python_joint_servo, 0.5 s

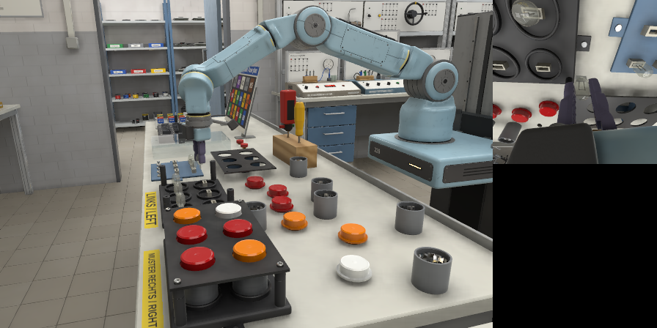R joints 2 64 4 57 -24 70 -34, 739 -5 76, 0 -1 -100, 29 -96 1, 18. Torso joints 523. Base. Camera 831 952 335, -21 -94 -28, -97 23 -3
arm.servo_j([0.034, 1.110, 0.071, 0.999, -0.426, 1.216, -0.589])
arm.gripper.move(0.018)
torso.move(0.523)
base.move(0.000, 0.000, 0.000)

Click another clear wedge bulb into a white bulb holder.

arm.servo_j([-0.054, 1.117, 0.068, 1.009, -0.415, 1.197, -0.498])
arm.gripper.move(0.010)
